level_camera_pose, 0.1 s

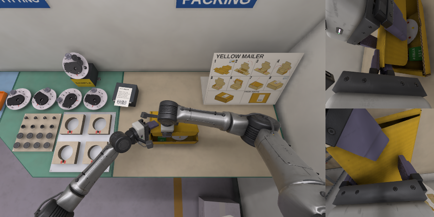R 18 705 188, -1 100 -2, 0 2 100, 84. L -39 699 189, 78 36 50, -3 83 -55, 7. Base. Head -11 69. Camera 834, 0 93 36, 100 0 0
R505676297499600498500502600084 L490675297578536550497583445007 B500500500 E500500

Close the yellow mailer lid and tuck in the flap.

R505677297500600499501501600082 L491676296579533551497586450000 E499500
